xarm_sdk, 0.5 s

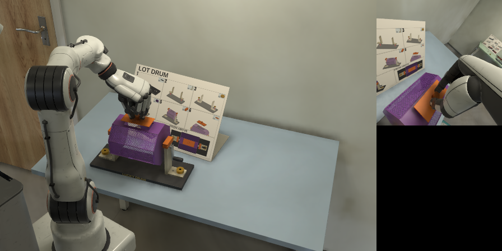R 488 119 251, 5 1 -100, 48 -88 2, 6, tips 22 45 176, 23 81 179, 10 64 89, -15 61 79, -31 59 73. Base. Camera -487 -734 1116, 68 45 -58, 56 -83 1
arm.set_servo_cartesian([488.4, 118.5, 251.4, 178.9, -3.0, 28.5])
arm.set_gripper_position(35)
arm.move_thumb(22.2, 45.4, 176.5)
arm.move_index(22.8, 81.1, 178.6)
arm.move_middle(9.6, 63.8, 88.9)
arm.move_ring(-14.6, 60.8, 79.4)
arm.move_little(-31.2, 59.1, 72.6)
base.move(0.0, 0.0, 0.0)

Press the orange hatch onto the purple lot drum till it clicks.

arm.set_servo_cartesian([487.8, 116.6, 237.6, 178.7, -3.0, 28.5])
arm.set_gripper_position(0)
arm.move_thumb(24.0, 57.6, 173.4)
arm.move_index(24.7, 68.8, 174.8)
arm.move_ring(-15.0, 61.3, 78.8)
arm.move_little(-30.0, 58.7, 73.5)
